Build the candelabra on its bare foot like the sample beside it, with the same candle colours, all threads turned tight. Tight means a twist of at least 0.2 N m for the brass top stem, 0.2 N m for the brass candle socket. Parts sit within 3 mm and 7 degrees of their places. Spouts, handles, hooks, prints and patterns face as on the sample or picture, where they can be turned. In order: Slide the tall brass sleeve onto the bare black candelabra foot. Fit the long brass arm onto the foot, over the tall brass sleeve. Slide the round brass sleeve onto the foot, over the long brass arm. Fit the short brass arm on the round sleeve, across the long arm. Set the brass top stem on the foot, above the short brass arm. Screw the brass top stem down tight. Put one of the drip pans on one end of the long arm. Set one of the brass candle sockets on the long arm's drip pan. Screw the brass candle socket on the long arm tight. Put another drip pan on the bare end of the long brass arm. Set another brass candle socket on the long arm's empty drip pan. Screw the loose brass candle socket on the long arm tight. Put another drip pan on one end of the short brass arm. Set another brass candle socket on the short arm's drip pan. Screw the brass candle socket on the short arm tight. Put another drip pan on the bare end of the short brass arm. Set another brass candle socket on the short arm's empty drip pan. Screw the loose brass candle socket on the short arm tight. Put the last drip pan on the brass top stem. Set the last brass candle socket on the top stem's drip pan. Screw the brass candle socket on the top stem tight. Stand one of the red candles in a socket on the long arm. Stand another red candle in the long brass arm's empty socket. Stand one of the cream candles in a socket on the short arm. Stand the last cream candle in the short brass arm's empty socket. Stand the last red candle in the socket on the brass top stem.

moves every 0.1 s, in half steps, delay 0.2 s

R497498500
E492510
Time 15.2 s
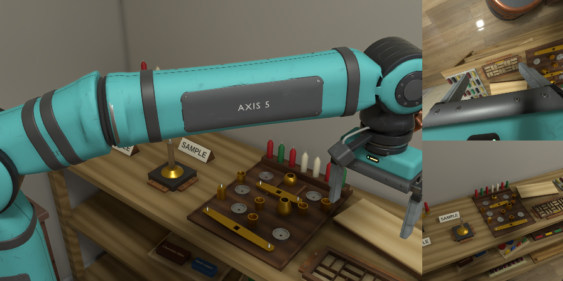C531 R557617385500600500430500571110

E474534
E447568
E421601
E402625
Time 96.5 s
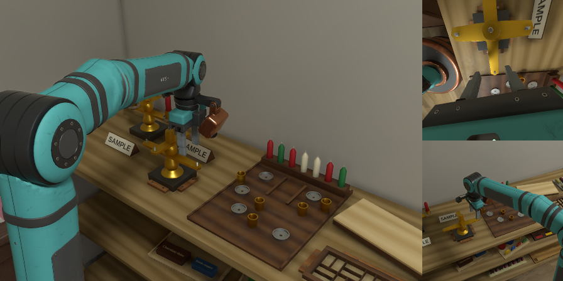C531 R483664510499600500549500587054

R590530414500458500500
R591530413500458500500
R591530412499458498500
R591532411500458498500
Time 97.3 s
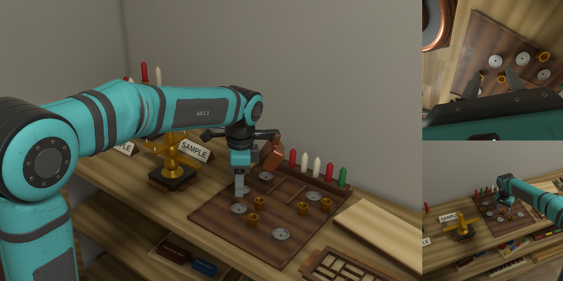C531 R517676478499600500496500600054

R587528417500460498500
R571524431498466498500
R554518448499476498500
R530510472499486497500
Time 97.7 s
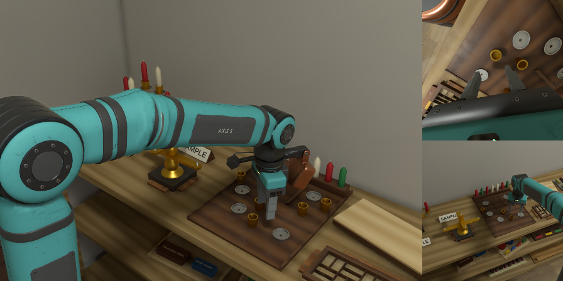C531 R531681465499600501473499596054

hold
R501498496
R498496499500500500500
hold
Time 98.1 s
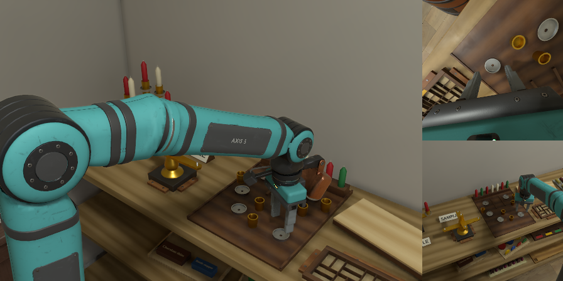C531 R538684458500600500463500593054

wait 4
R497498501
hold
hold
hold
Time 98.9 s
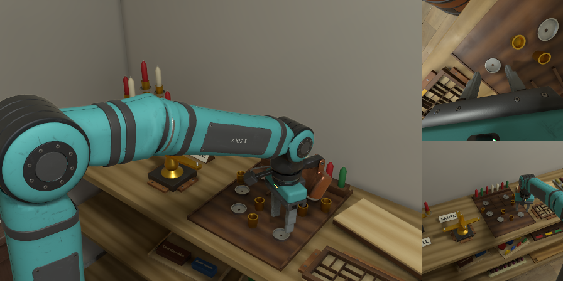C531 R538684458500600500463500593054

R498512499
R498526499
R498542499
R499544497
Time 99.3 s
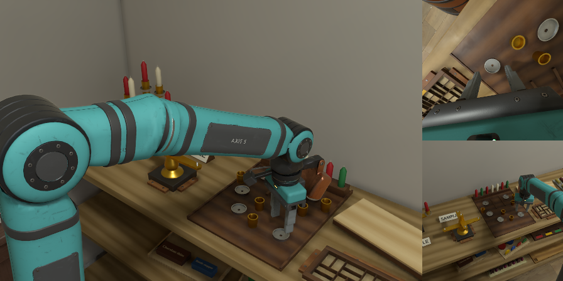C531 R538686458500600500463500593054

R499540497
R499530497
R498518499
hold
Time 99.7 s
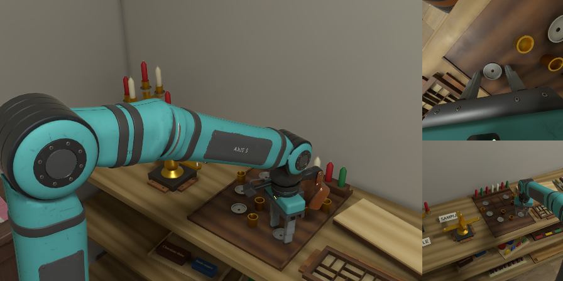C531 R538693458500600500463500593054

hold
hold
R498496499500500500460
R498496499500500500460
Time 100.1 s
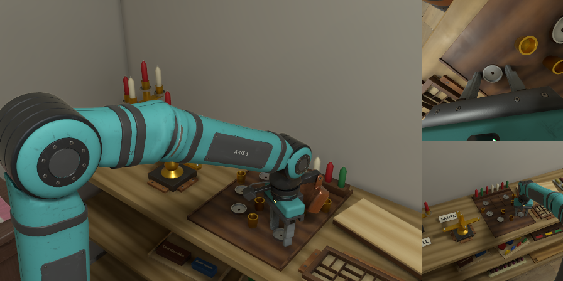C531 R538695458500600500463500593054

R498498499500500500460
hold
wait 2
R494474504500498500500
R487452512500494500500
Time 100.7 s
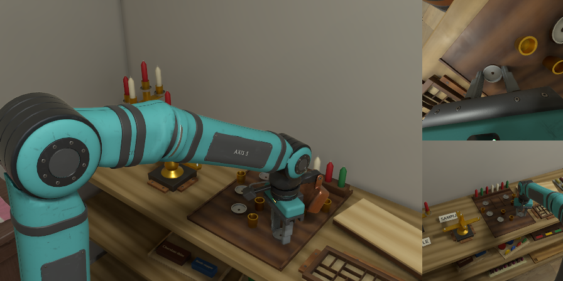C531 R538695458500600500463500593040

R465428529500486500500
R443422548500476500500
R424424567500468500500
R414434576500462500500
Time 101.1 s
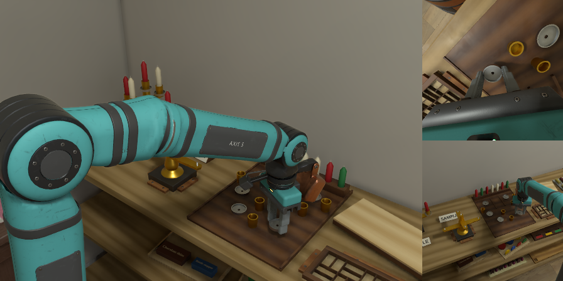C531 R534686461500600500458500591040

R409444582500460500500
R407448583502460501500
R407446583502460501500
R408446582502460501500
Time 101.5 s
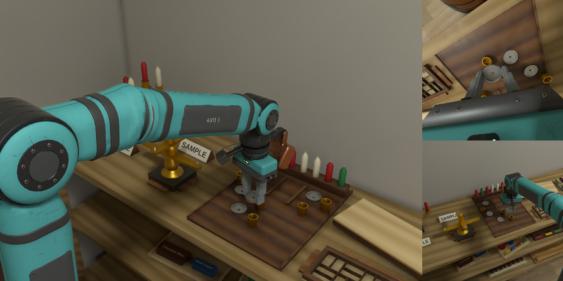C531 R519675475500600499438501579040

R408448581501460501500
R407448582501460501500
R407448582501460502500
R407446583501460502500
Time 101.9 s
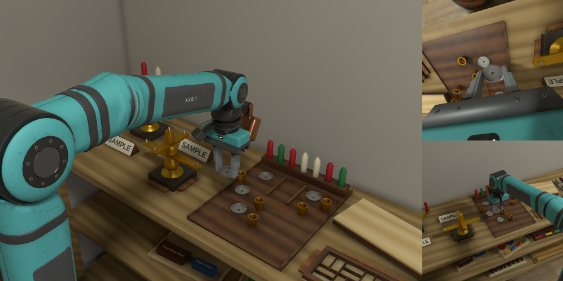C531 R503666489501600500421501561040

R408446583501460502500
R408448581501460502500
R408450582501460502500
R406452583501460502500
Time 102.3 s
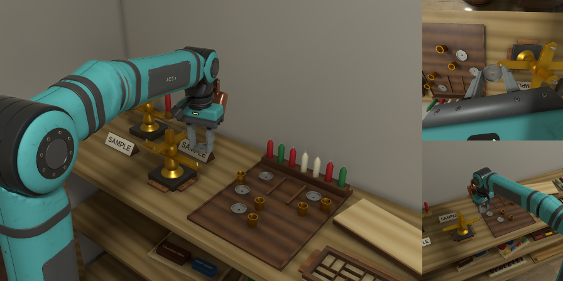C531 R485656506500600500407500537040

R404464585501460502500
R403480586501458502500
R403500587500458500500
R405518586500458500500
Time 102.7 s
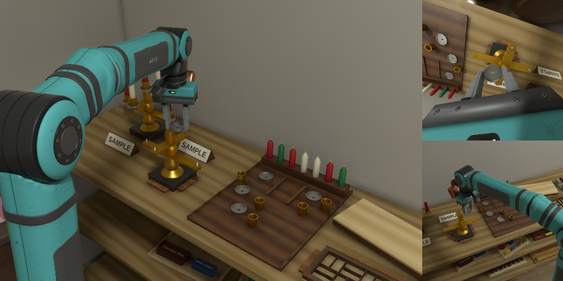C531 R470650519500600500401500517040

R411544578500462502500
R422562568500466502500
R439564553502474502500
R456552540502480500500
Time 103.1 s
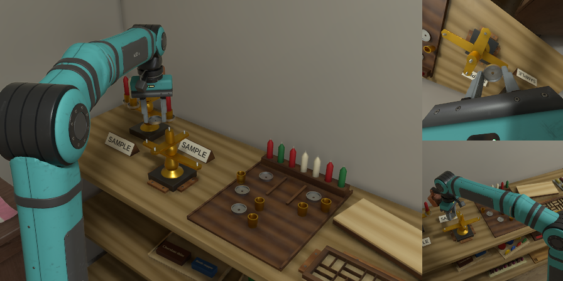C531 R454654534500600499400500492040

R475532521
R488516508
hold
R500500498
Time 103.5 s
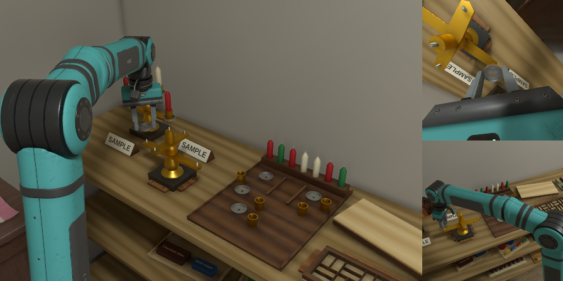C531 R447663541500600500402500481040

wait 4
R501496496
hold
hold
R503514496
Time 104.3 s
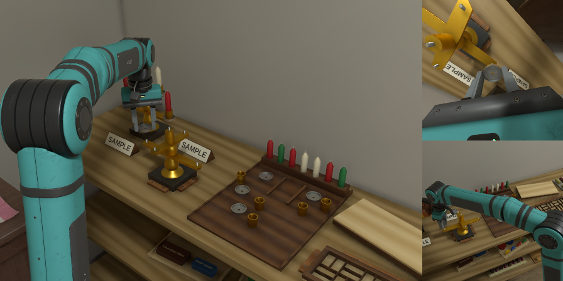C531 R447664541500600500402500481040

R503530496
R503540496
R501536496
R499530496
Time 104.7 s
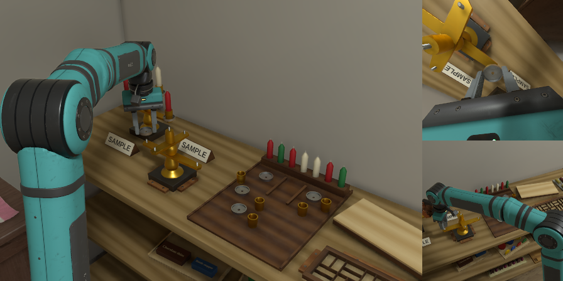C531 R447667541500600500402500481040

R498522498
R498518498
R500516498
R500510498
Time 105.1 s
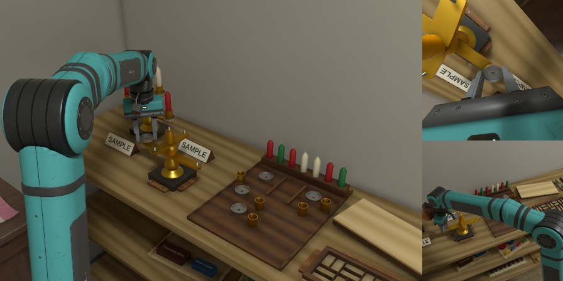C531 R447672541500600500402500481040

hold
hold
R501498496500498500510
hold
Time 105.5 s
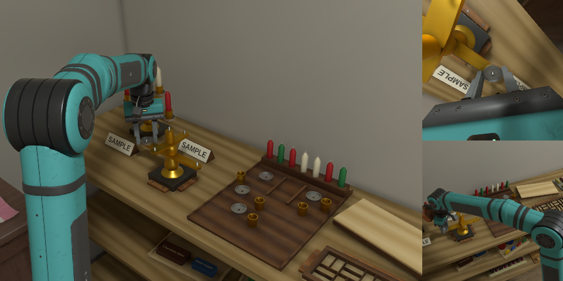C531 R447675541500600500402500481040

hold
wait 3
R500492498
R503474496
R509448494500498500500
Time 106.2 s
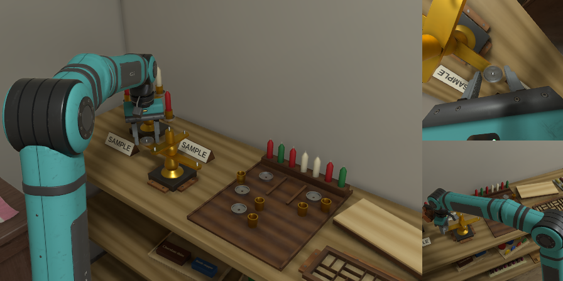C531 R447675540500600500402500480050

R532424482500488500500
R557410471500478500500
R581408461500470500500
R590410456500466500500
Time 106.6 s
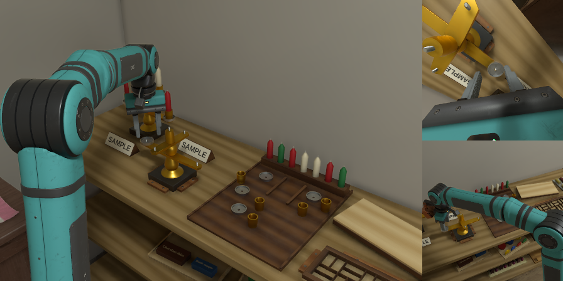C531 R450666539500600500403500476050

R599424452500464500500
R605442448500462500500
R612470445500460500500
R615498443500456500500
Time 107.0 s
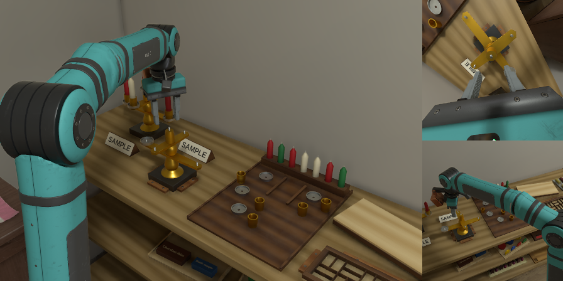C531 R466651532500600500410500457050

R616522444500456500500
R616532442500456500500
R616536442500456497500
R617536442500456497500
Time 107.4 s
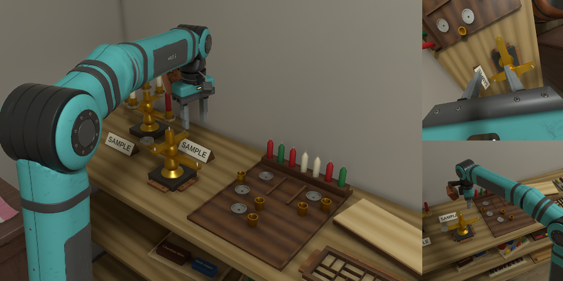C531 R487651522499600500424499435050

R616536443500456497500
R616538443500458500500
R617538444500458500500
R616538445499458498500
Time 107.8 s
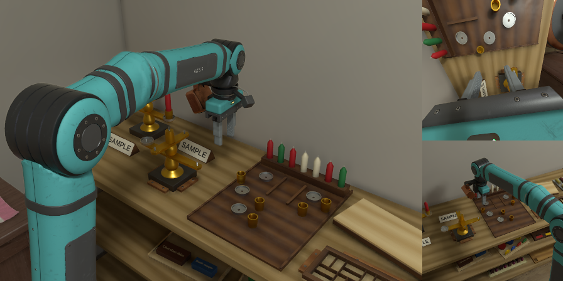C531 R507658512500600500445500417050

R615538443499456498500
R615538444499456498500
R616538444499456498500
R617538445499458498500
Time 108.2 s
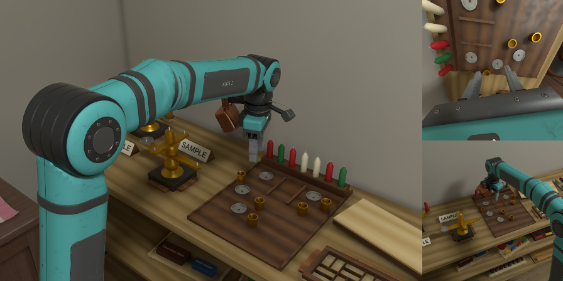C531 R528665503499600500469500405050

R615538444500458498500
R615536444500456500500
R613536444500456500500
R611536448500458500500
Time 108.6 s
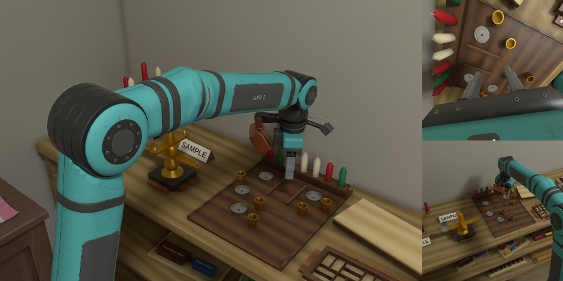C531 R549672493500600500495500400050

R592530457500466498500
R568522468500474498500
R538510480
R516502491498494498500
